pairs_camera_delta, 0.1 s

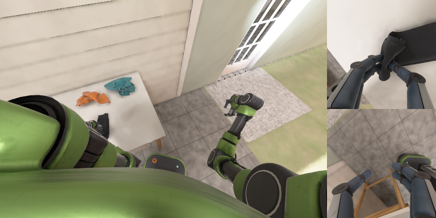R 459 10 791, 0 48 88, -8 87 -48, 45, tips 0 -32 145, 12 31 147, -12 31 147. L -467 193 800, -1 62 78, 16 -77 62, 8, tips 0 21 145, 12 -3 147, -12 -5 147. Base. Camera 1645, 0 -48 -88

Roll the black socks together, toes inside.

R: position x=+0 y=+0 z=+0 rotation rx=+0.0 ry=-0.1 rz=+0.0 grip=+1 thumb thumb_x=+0 thumb_y=+0 thumb_z=+0 index index_x=+0 index_y=+0 index_z=+0 middle middle_x=+0 middle_y=+0 middle_z=+0 | L: position x=-1 y=-8 z=-2 rotation rx=-8.6 ry=-3.0 rz=-3.5 grip=-8 thumb thumb_x=+0 thumb_y=-11 thumb_z=-3 index index_x=+0 index_y=+11 index_z=-5 middle middle_x=+0 middle_y=+8 middle_z=-4 | base forward=+0 left=+0 turn_left=+0.0
